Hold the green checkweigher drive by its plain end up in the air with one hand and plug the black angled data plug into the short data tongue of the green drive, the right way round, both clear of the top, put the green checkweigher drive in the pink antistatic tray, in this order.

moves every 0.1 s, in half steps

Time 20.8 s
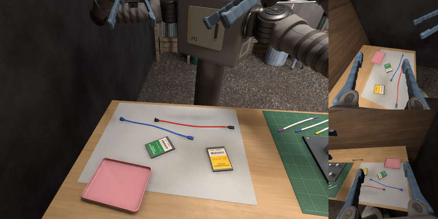C540 R472541409505550413400501494124e415554510 L529533373416550479493529596124e623560343

R500500500500500500460
R498508494500496500460 L500502496501502502500
R494520487501492502460 L499504487504504505500
R486544473503482503500 L497510473507510512500
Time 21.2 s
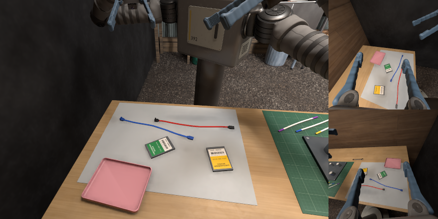C540 R472543408507550414400500491115e415555511 L529533372415549481494528596124e623562344

R479570457504470505460 L496514456513516520500
R474594444507460506460 L497520442516522528500
R468608435507454506460 L497522432520524531500
R468614435507452506467 L497524427520524533500
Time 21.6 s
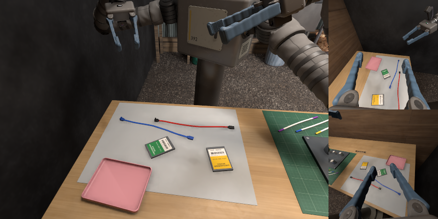C540 R467558399525554420405498469037e416566513 L528536363407537497504518598124e626582349

R472616440505452507500 L496524425520524533500
R481616451506452508500 L496524425520524533500e457616553
R493616464506452508500 L498524425520524533500
R503616477508452508500 L499524426520524533500
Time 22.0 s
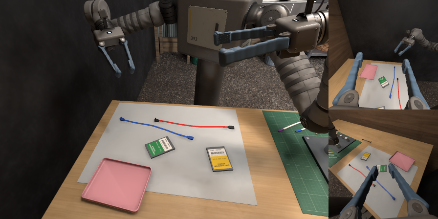C540 R464577391543558431417496444034e418575509 L528540350403518514516507598124e620602358

R510616487508452508500 L499524431520522531500
R514614492508452508500 L499520442518520527500
R518614497508452508500 L498514455513516520500
R525616507508450508500 L499508472508510514500
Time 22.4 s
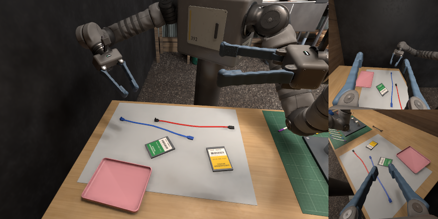C540 R467596390558563448436496424034e420580504 L527543341404502527527501596124e614611363

R535616520508450508500
R545616533506450508500 L500502496
R554614544508452508500
R558612549508452508500
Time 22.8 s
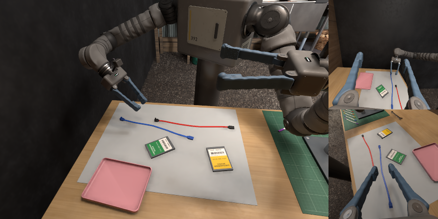C540 R474615395567567469460497408034e422584498 L527543340404500528528500596124e613612364

R558610549508454508500 L500500500
R549594542505460507500
R538572534505470507500
R522544521504480505500
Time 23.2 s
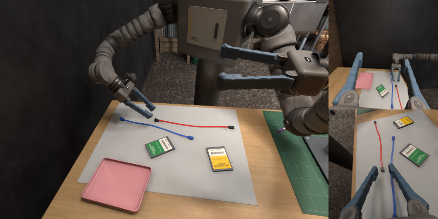C540 R482630401570570486481499402034e424587494 L527543340404500528528500596124e613612364

hold
R503508503
hold
hold
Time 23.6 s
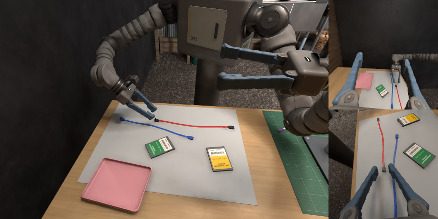C540 R483632402570571489484500401034e424587492 L527543340404500528528500596124e613612364

R500500500
R500500500500500500492
R502504499
R504510500
R506518499
R511524500
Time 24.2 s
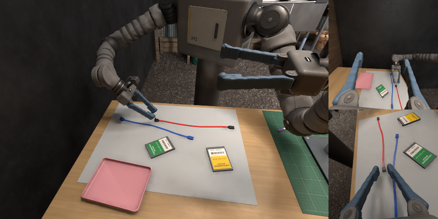C540 R484633402570571489484500401026e424588492 L527543340404500528528500596124e613612364

R513530499499502498500
R513530499
R508524499
R506518499
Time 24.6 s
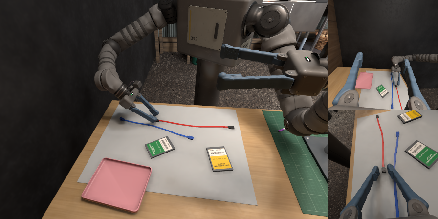C540 R486638402570570488483500401026e426591492 L527543340404500528528500596124e613612364

hold
hold
hold
R500500500500500500474
hold
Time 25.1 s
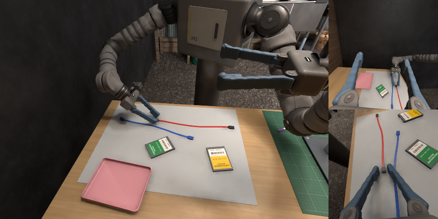C540 R486639402570570488483500401026e426591492 L527543340404500528528500596124e613612364

hold
hold
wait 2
L500500500500500500496
R500494500
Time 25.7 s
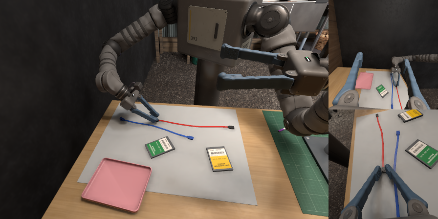C540 R486639402570570488483500401013e426591492 L527543340404500528528500596124e613612364

R500484500
R503460497499500498500 L498500501
R508432492498500494500
R512402488497502488500
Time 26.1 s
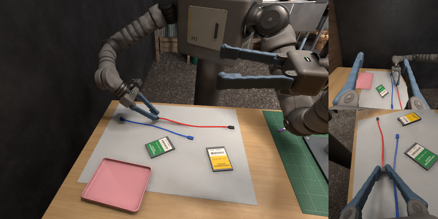C540 R486634402571570487483500401013e425590492 L527543340404500528528500596120e613612364

R519380483497502482500e495484489 L498500501
R522366480495502478500 L496500502
R525360478495502474500
R523358477495502474500 L496500500
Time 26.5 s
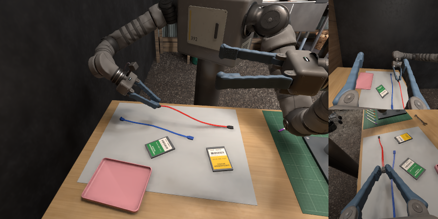C540 R490613398577562485481499402013e424586489 L527543340404500528528500596120e613612364

R523356477495502474500
R525356476495502474500
R525356476495504474500 L498500501
R525356476495504474500 L496500502
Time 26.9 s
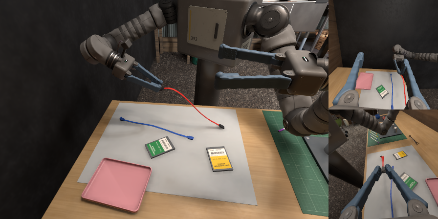C540 R493589394585550482480499402013e424583484 L526543340404500528528500596120e612612364

R523358477493504475500
R523360473493504475500 L496502502
R521366467493504475500
R517382447494504472500
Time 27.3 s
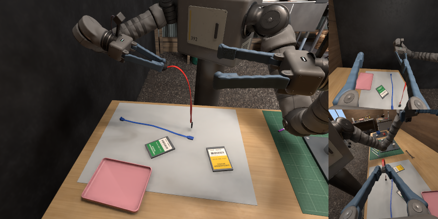C540 R497566390590537478477499403013e425579478 L526543340404500528528500596120e612612364

R513404423494504470500 L498500501
R508424397494504470500 L496500500
R504440377494504470500
R500448367494504470500 L494500501
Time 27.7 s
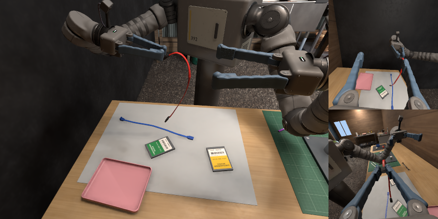C540 R498552375595521476476499403013e431577464 L525543340404500528528500596120e612612364

R500452363494506470500 L490500502
R500458374493506473500 L471500508
R499464392494506476500 L448500516e462506499
R499476422496506485500 L424500521e446506497
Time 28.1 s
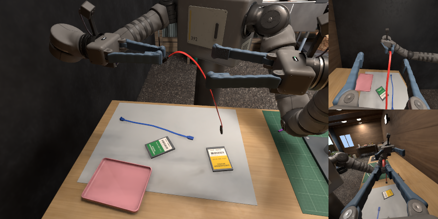C540 R498544354597505475475500403013e442572448 L521543341404500528528500596120e609612363

R499486452498506490500 L406500525500500500460e436506497
R499494477 L408500524500498500460e438504498
R499498492499502498500 L420500521500498500460
L444500515500498500460
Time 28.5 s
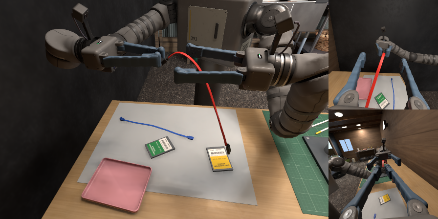C540 R497542348596500472472500404013e445570444 L507543346404500527527500596096e599613363

L467498510500500500460
L483500505500500500460
L494500501500500500460
L497500499500500500460
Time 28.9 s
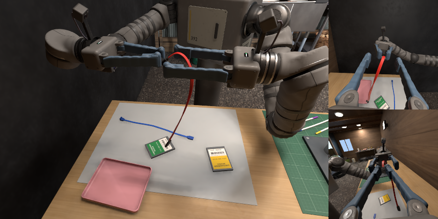C540 R498542348596500473473500404013e445570444 L502543347404500527527500596069e597613363

L500500500500500500465
hold
hold
L500500500
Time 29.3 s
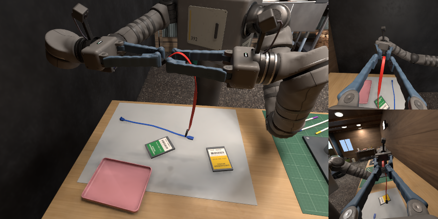C540 R498542348596500473473500404013e445570444 L502543347404500527527500596034e597613363

hold
hold
hold
hold
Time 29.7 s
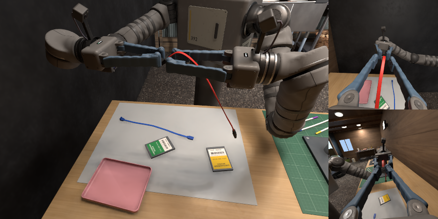C540 R498542348596500473473500404013e445570444 L502543347404500527527500596034e597613363

hold
hold
hold
hold
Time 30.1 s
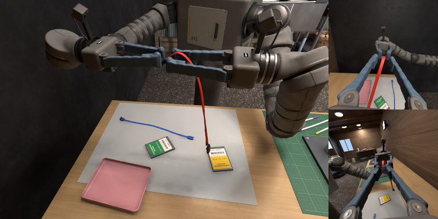C540 R498542348596500473473500404013e445570444 L502543347404500527527500596034e597613363

hold
hold
hold
hold
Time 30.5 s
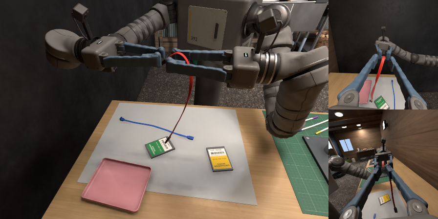C540 R498542348596500473473500404013e445570444 L502543347404500527527500596034e597613363

hold
hold
hold
hold
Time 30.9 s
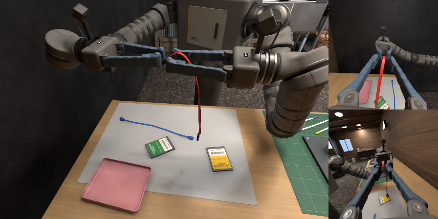C540 R498542348596500473473500404013e445570444 L502543347404500527527500596034e597613363

hold
hold
hold
hold
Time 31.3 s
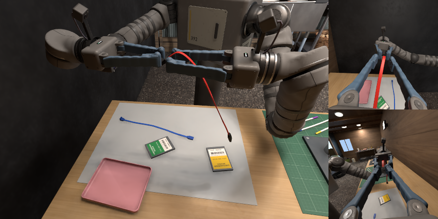C540 R498542348596500473473500404013e445570444 L502543347404500527527500596034e597613363

hold
hold
hold
hold
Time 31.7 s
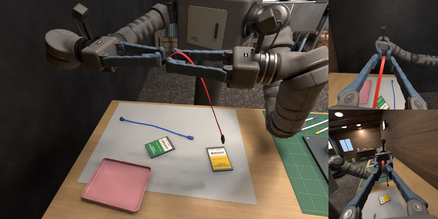C540 R498542348596500473473500404013e445570444 L502543347404500527527500596034e597613363

hold
hold
hold
hold
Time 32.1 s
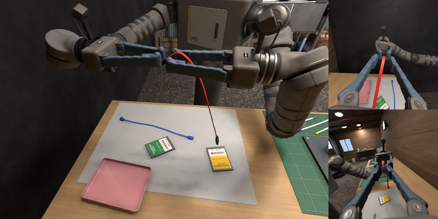C540 R498542348596500473473500404013e445570444 L502543347404500527527500596034e597613363

hold
hold
hold
hold
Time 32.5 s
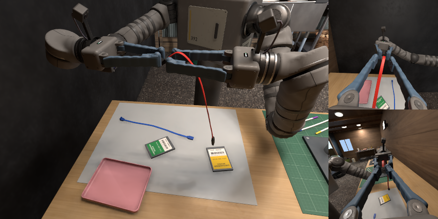C540 R498542348596500473473500404013e445570444 L502543347404500527527500596034e597613363

hold
hold
hold
hold
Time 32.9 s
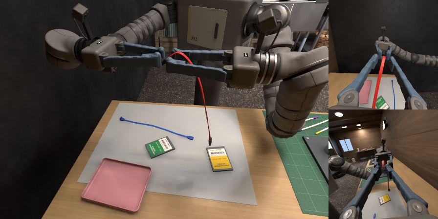C540 R498542348596500473473500404013e445570444 L502543347404500527527500596034e597613363

hold
hold
hold
hold
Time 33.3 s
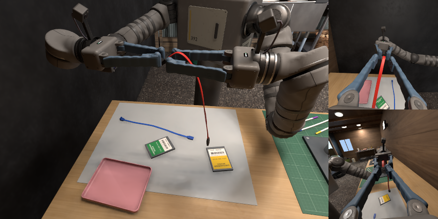C540 R498542348596500473473500404013e445570444 L502543347404500527527500596034e597613363

hold
hold
hold
hold
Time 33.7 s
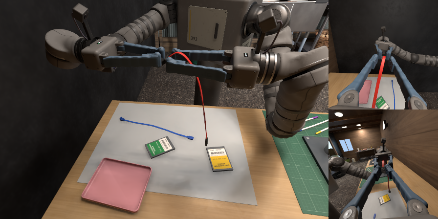C540 R498542348596500473473500404013e445570444 L502543347404500527527500596034e597613363

hold
L496500502500500500488
L492500501
L486500504
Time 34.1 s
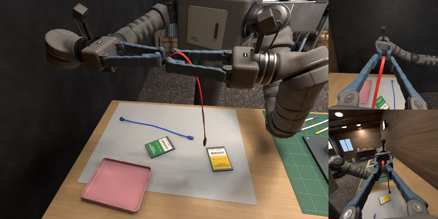C540 R498542348596500473473500404013e445570444 L502543347404500527527500596033e596613363

L481500506
L481500506
L485500504
hold
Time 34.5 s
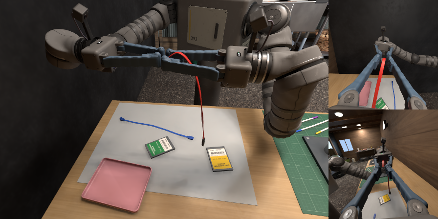C540 R498542348596500473473500404013e445570444 L499543348404500527527500596022e594612363

hold
hold
hold
hold
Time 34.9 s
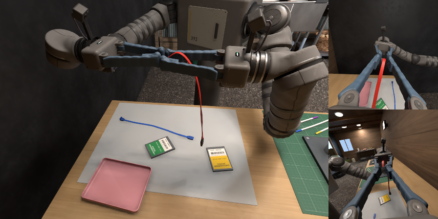C540 R498542348596500473473500404013e445570444 L498543348404500527527500596022e594613363

hold
hold
hold
hold
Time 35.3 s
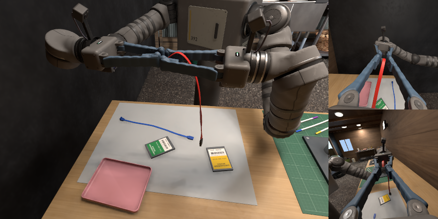C540 R498542348596500473473500404013e445570444 L498543348404500527527500596022e594613363

hold
hold
hold
hold
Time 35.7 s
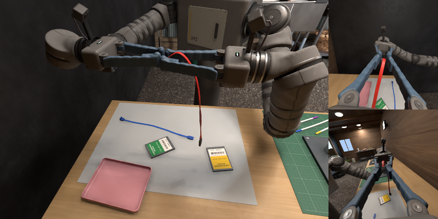C540 R498542348596500473473500404013e445570444 L498543348404500527527500596022e594613363

L500500500500500500478
hold
hold
hold
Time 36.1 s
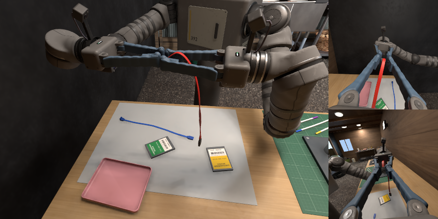C540 R498542348596500473473500404013e445570444 L498543348404500527527500596021e594613363

hold
hold
R500500500500500500517
hold
